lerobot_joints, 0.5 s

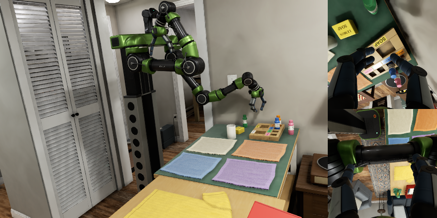R joints 2 77 131 1 112 -2, 261 -208 1442, 0 0 -100, 100 0 0, 126, tips 0 -75 146, 12 74 147, -12 74 147. L joints 4 28 90 -28 -86 -141, 660 324 973, 1 0 -100, 66 75 0, 34, tips 0 26 145, 12 -25 147, -12 -25 146. Torso joints 648. Base. Camera 1072 -1461 1437, -54 81 -22, 84 53 -12
{"right_j1.pos": 2.0, "right_j2.pos": 76.7, "right_j3.pos": 131.2, "right_j4.pos": 0.9, "right_j5.pos": 112.1, "right_j6.pos": -1.6, "right_grip.pos": 100, "right_thumb_x.pos": 0.0, "right_thumb_y.pos": -74.9, "right_thumb_z.pos": 145.6, "right_index_x.pos": 11.5, "right_index_y.pos": 73.6, "right_index_z.pos": 146.7, "right_middle_x.pos": -11.5, "right_middle_y.pos": 73.6, "right_middle_z.pos": 146.7, "left_j1.pos": 3.6, "left_j2.pos": 27.8, "left_j3.pos": 89.6, "left_j4.pos": -27.7, "left_j5.pos": -86.3, "left_j6.pos": -141.2, "left_grip.pos": 27, "left_thumb_x.pos": 0.0, "left_thumb_y.pos": 26.4, "left_thumb_z.pos": 145.1, "left_index_x.pos": 11.5, "left_index_y.pos": -25.4, "left_index_z.pos": 146.5, "left_middle_x.pos": -11.5, "left_middle_y.pos": -24.9, "left_middle_z.pos": 146.2, "t1.pos": 647.7, "forward.pos": 0.0, "left.pos": 0.0, "turn_left.pos": 0.0}

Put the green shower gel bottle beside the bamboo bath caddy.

{"right_j1.pos": 2.0, "right_j2.pos": 76.7, "right_j3.pos": 131.2, "right_j4.pos": 0.9, "right_j5.pos": 112.2, "right_j6.pos": -1.6, "right_grip.pos": 100, "right_thumb_x.pos": 0.0, "right_thumb_y.pos": -74.8, "right_thumb_z.pos": 145.6, "right_index_x.pos": 11.5, "right_index_y.pos": 73.6, "right_index_z.pos": 146.8, "right_middle_x.pos": -11.5, "right_middle_y.pos": 73.6, "right_middle_z.pos": 146.8, "left_j1.pos": 7.6, "left_j2.pos": 15.9, "left_j3.pos": 105.9, "left_j4.pos": -28.2, "left_j5.pos": -90.7, "left_j6.pos": -142.9, "left_grip.pos": 27, "left_thumb_x.pos": 0.0, "left_thumb_y.pos": 26.0, "left_thumb_z.pos": 145.1, "left_index_x.pos": 11.5, "left_index_y.pos": -24.8, "left_index_z.pos": 146.4, "left_middle_x.pos": -11.5, "left_middle_y.pos": -25.9, "left_middle_z.pos": 146.2, "t1.pos": 647.7, "forward.pos": -0.1, "left.pos": 0.0, "turn_left.pos": 0.0}
